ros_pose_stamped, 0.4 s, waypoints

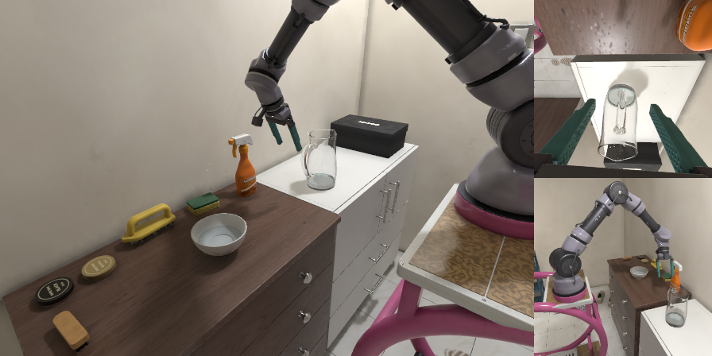R 807 -114 1020, -4 -40 -91, 99 -11 0, 80. Camera 221 614 1367, 61 -65 -45, -74 -67 -4
pose: {position: {x: 0.8069, y: -0.1138, z: 1.0204}, orientation: {x: 0.730, y: 0.652, z: -0.153, w: 0.138}}
gripper: {position: 0.0795}

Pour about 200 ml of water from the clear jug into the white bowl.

finished: true
